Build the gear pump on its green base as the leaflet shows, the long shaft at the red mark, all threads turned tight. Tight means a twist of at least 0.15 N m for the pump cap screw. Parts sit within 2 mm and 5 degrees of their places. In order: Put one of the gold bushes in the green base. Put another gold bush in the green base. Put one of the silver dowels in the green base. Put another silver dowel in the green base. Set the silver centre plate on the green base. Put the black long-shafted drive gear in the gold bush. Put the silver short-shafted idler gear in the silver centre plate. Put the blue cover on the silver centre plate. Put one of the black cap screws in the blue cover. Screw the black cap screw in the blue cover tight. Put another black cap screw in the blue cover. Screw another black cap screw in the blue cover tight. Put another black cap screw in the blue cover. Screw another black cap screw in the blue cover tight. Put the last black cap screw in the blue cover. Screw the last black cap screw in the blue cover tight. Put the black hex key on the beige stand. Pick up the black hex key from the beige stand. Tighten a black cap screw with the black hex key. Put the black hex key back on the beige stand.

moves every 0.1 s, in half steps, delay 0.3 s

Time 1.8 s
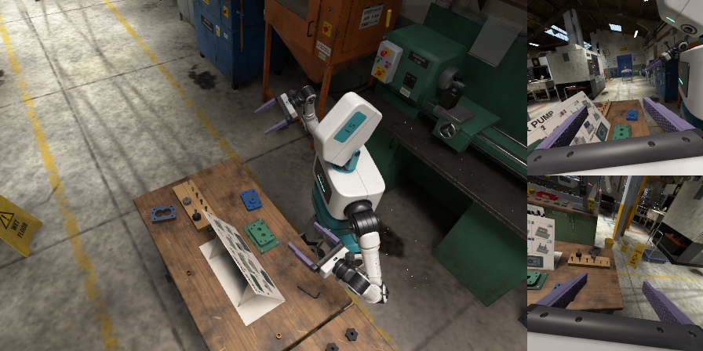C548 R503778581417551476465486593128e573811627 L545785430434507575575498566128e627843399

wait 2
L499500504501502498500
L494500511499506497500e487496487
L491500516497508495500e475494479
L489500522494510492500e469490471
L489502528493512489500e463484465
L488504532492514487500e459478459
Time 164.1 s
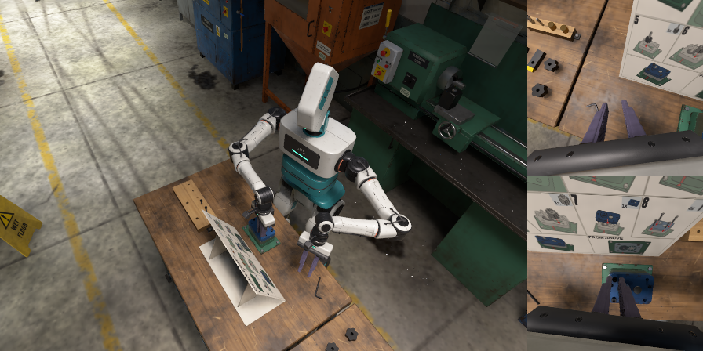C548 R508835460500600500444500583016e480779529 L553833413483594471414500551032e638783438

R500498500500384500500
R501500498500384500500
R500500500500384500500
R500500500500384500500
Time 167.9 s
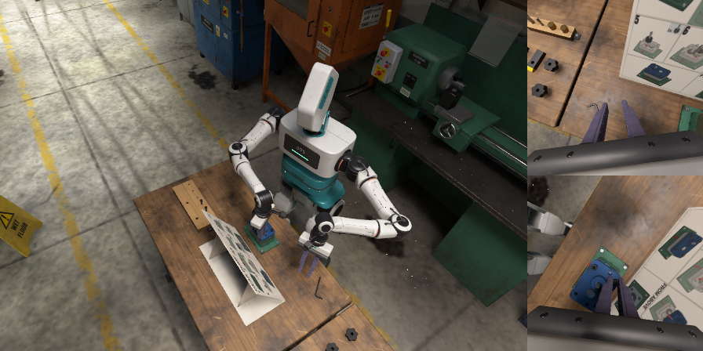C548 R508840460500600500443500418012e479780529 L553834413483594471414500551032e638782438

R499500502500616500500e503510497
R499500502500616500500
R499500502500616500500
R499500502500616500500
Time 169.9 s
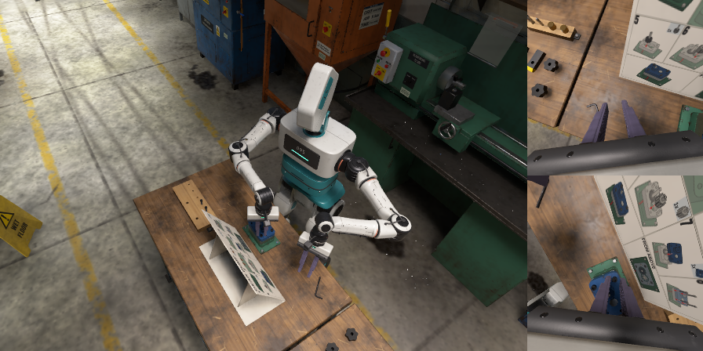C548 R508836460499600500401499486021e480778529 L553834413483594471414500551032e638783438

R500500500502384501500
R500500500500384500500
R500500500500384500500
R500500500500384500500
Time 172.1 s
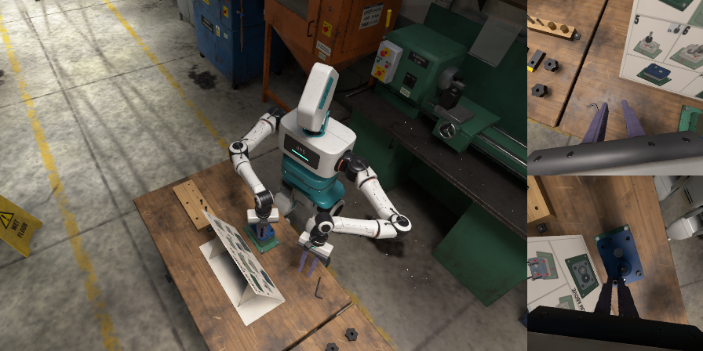C548 R508840460500600500599500510012e480778529 L553834413483594471414500551032e638782438

R499500502500616500500
R499500502500616500500
R499500502501616498500
R499500502501616498500
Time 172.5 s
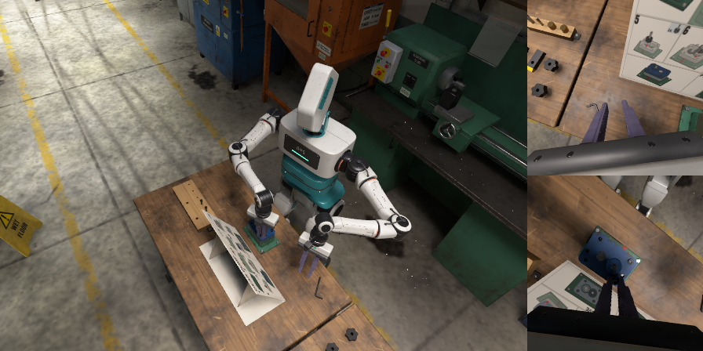C548 R508840460500600499582500443012e479779529 L553834413483594471414500551032e638783438

R499500502500616500500
R499500502500616500500
R499500502500616500500e503508497
R499500502500616500500
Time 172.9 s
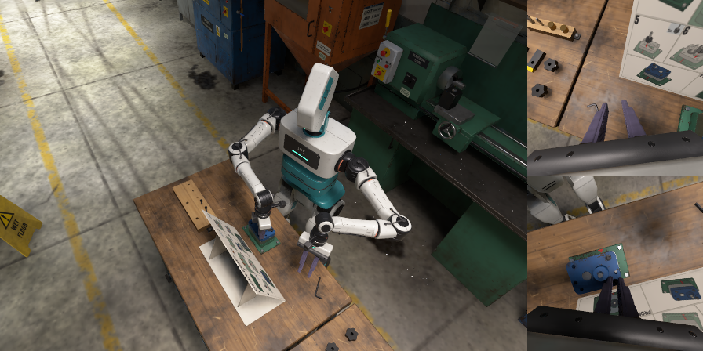C548 R508840460500600500507500400012e479780529 L553834413483594471414500551032e638783438

R499500502500616500500
R499500502500616500500
R499500502500616500500
R499500502500616500500
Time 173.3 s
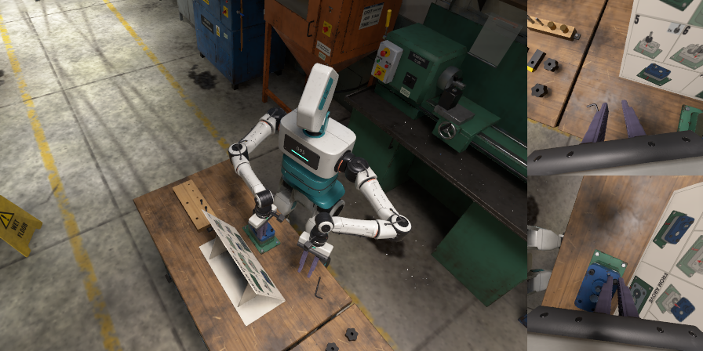C548 R508840460500600500426499433012e480781529 L553834413483594471414500551032e638783438

R499500502500616500500
R499500502500616500500e503510499
R499500502500616500500
R499500502500616500500
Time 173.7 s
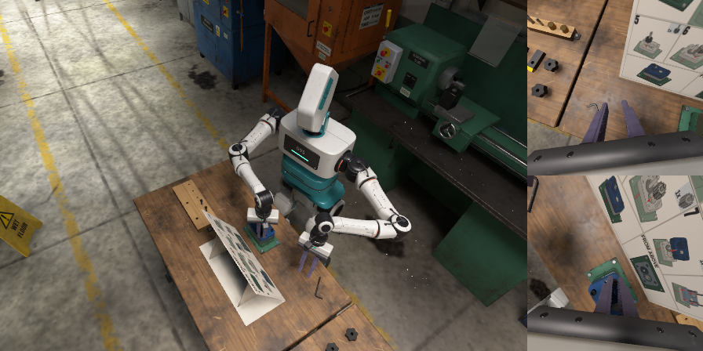C548 R508840460500600500401500516012e480782529 L553834413483594471414500551032e638783438

R499500502500616500510
R499500502500616500504
R499498502500600500500
R499484502500518500500
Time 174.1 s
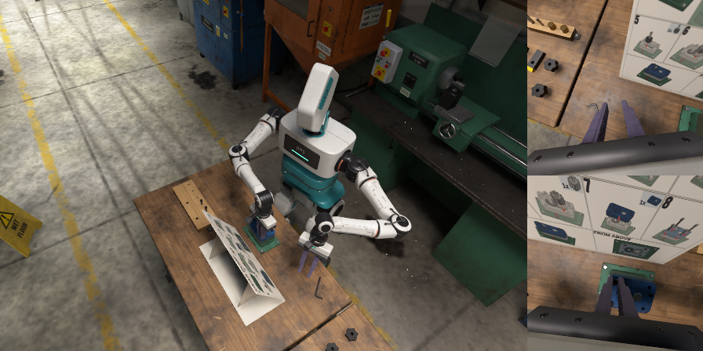C548 R508840460499600500450500587012e480783529 L553834413483594471414500551032e638783438

R505472504503428499500
R502476501502390501500
R502492501500382500505
R500500500500382500500
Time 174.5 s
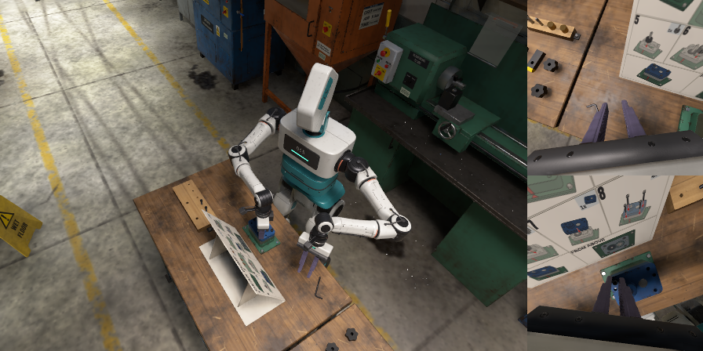C548 R508838460500600499486501599015e480783529 L553834413483594471414500551032e638783438

R500500500500384500500e501500498 L500500500
R500500500500384500500
R500500500502384501500
R498500499502384501500
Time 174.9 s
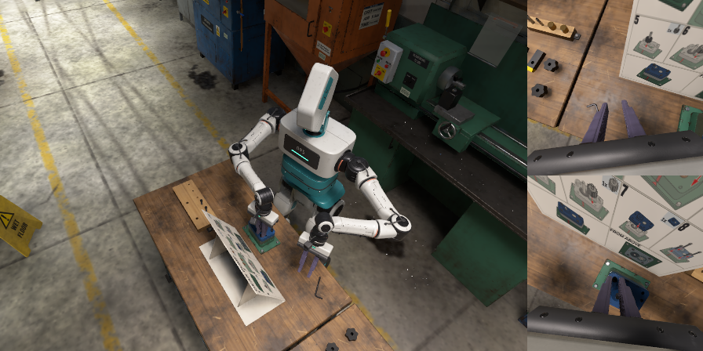C548 R508836460499600500414500550021e480780529 L553834413483594471414500551032e638783438

R500500500500384500500
R500500500500384500500
R500500500500384500500
R500500500500384500500
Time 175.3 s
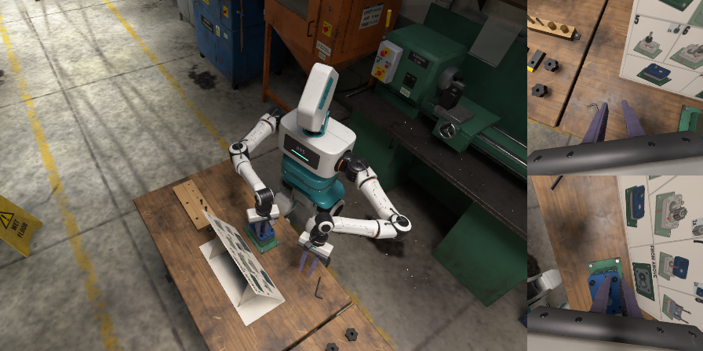C548 R508836460499600500407499464021e480780529 L553834413483594471414500551032e638783438

R500500500502384501500
R500500500502384501500
R500500500500384500500
R500500500500384500500
